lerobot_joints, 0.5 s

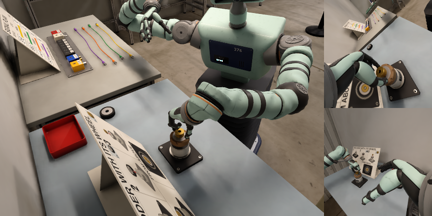R joints 41 92 36 141 -107 86 -103, 392 -186 270, 24 74 -62, 97 -22 10, 81, tips 13 -10 103, 18 89 104, 3 90 105. L joints 102 34 -45 54 141 -112 -19, 629 37 107, -1 -1 -100, 17 99 -1, 22, tips 13 -16 104, 13 -63 105, 6 -37 62. Torso joints 118. Base. Camera 1042 286 619, -61 -45 -65, -55 83 -6
{"right_j1.pos": 40.8, "right_j2.pos": 92.0, "right_j3.pos": 36.3, "right_j4.pos": 141.2, "right_j5.pos": -107.2, "right_j6.pos": 85.7, "right_j7.pos": -103.1, "right_grip.pos": 100, "right_thumb_x.pos": 12.6, "right_thumb_y.pos": -10.3, "right_thumb_z.pos": 103.3, "right_index_x.pos": 17.8, "right_index_y.pos": 89.0, "right_index_z.pos": 104.3, "right_middle_x.pos": 3.4, "right_middle_y.pos": 89.6, "right_middle_z.pos": 105.3, "left_j1.pos": 102.3, "left_j2.pos": 34.3, "left_j3.pos": -44.9, "left_j4.pos": 54.0, "left_j5.pos": 141.1, "left_j6.pos": -111.8, "left_j7.pos": -18.6, "left_grip.pos": 27, "left_thumb_x.pos": 12.7, "left_thumb_y.pos": -15.7, "left_thumb_z.pos": 104.1, "left_index_x.pos": 12.7, "left_index_y.pos": -63.3, "left_index_z.pos": 105.0, "left_middle_x.pos": 5.5, "left_middle_y.pos": -36.9, "left_middle_z.pos": 62.0, "t1.pos": 117.7, "forward.pos": 0.0, "left.pos": 0.0, "turn_left.pos": 0.0}

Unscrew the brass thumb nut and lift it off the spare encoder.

{"right_j1.pos": 40.8, "right_j2.pos": 91.9, "right_j3.pos": 36.3, "right_j4.pos": 141.2, "right_j5.pos": -107.2, "right_j6.pos": 85.7, "right_j7.pos": -103.1, "right_grip.pos": 100, "right_thumb_x.pos": 12.6, "right_thumb_y.pos": -10.3, "right_thumb_z.pos": 103.3, "right_index_x.pos": 17.8, "right_index_y.pos": 89.0, "right_index_z.pos": 104.3, "right_middle_x.pos": 3.4, "right_middle_y.pos": 89.6, "right_middle_z.pos": 105.3, "left_j1.pos": 106.6, "left_j2.pos": 28.3, "left_j3.pos": -44.8, "left_j4.pos": 40.1, "left_j5.pos": 149.9, "left_j6.pos": -125.7, "left_j7.pos": -28.3, "left_grip.pos": 27, "left_thumb_x.pos": 12.5, "left_thumb_y.pos": -15.9, "left_thumb_z.pos": 104.1, "left_index_x.pos": 13.4, "left_index_y.pos": -62.8, "left_index_z.pos": 105.0, "left_middle_x.pos": 5.5, "left_middle_y.pos": -36.6, "left_middle_z.pos": 61.9, "t1.pos": 117.7, "forward.pos": 0.0, "left.pos": 0.0, "turn_left.pos": 0.0}
